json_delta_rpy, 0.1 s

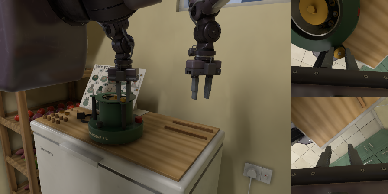R 459 -321 243, -1 1 -100, 74 -67 -1, 39. L 415 -32 202, 0 0 -100, 28 -96 0, 25. Base. Camera -220 -451 407, 86 44 -25, 46 -89 2

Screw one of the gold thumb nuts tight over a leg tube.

{"left": {"rotation": {"roll": 0.0, "pitch": 0.0, "yaw": 0.4}, "grip": 0.34}}
